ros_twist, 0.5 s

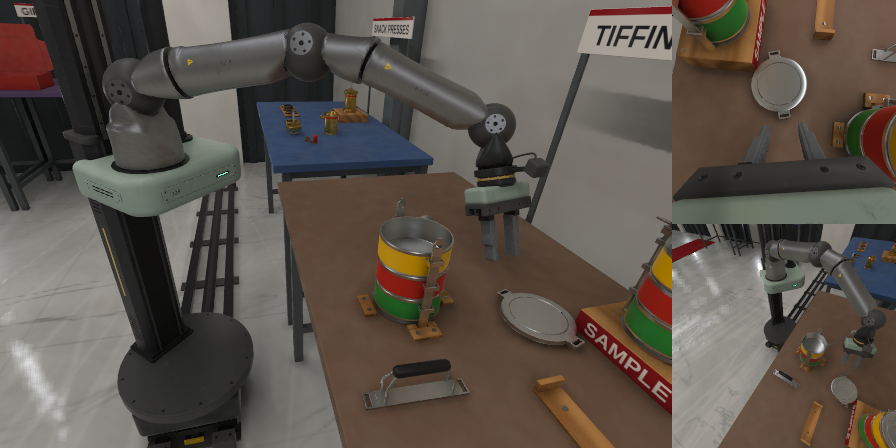R 803 150 85, 34 -24 -91, -57 -82 1, 40. Base. Camera 804 -472 428, -43 76 -48, 86 51 4

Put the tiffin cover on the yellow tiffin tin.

twist: {linear: {x: 0.032, y: -0.026, z: -0.010}, angular: {x: 0.01, y: 0.01, z: 0.14}}
gripper: {position: 0.040}
cmd_vel: {linear: {x: 0.000, y: 0.000}, angular: {z: 0.000}}
